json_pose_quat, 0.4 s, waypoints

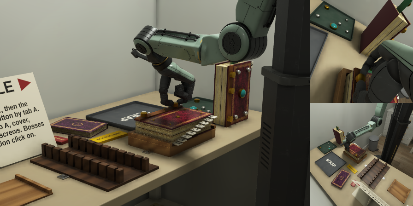R 531 169 90, 1 0 -100, 36 -93 0, 7, tips 21 37 128, 24 72 130, 8 54 76, -13 52 68. Base. Camera -1068 545 535, 95 -18 -26, -18 -98 1
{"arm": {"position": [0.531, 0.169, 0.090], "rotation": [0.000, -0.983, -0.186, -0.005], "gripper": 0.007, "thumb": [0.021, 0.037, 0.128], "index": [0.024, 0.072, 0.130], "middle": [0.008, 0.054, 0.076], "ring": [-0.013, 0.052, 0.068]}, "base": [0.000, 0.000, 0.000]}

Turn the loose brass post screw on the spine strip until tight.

{"arm": {"position": [0.530, 0.172, 0.090], "rotation": [0.001, -0.996, 0.092, 0.000], "gripper": 0.000, "thumb": [0.023, 0.046, 0.125], "index": [0.026, 0.064, 0.126]}}
